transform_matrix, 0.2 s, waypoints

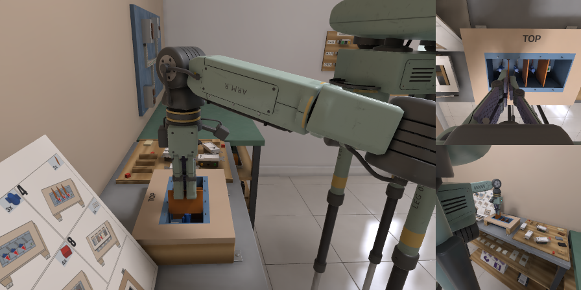R 643 59 109, 0 0 -100, -18 -98 0, 1. Base. Camera 700 553 405, -23 -90 -37, -97 23 2
matrix: 0.984 -0.176 0.002 0.643 -0.176 -0.984 0.002 0.059 0.002 -0.003 -1.000 0.109; gripper: 0.001
base: 0.000 0.000 0.000

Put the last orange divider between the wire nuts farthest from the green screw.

matrix: 0.984 -0.177 0.002 0.643 -0.177 -0.984 0.001 0.059 0.002 -0.001 -1.000 0.095; gripper: 0.000
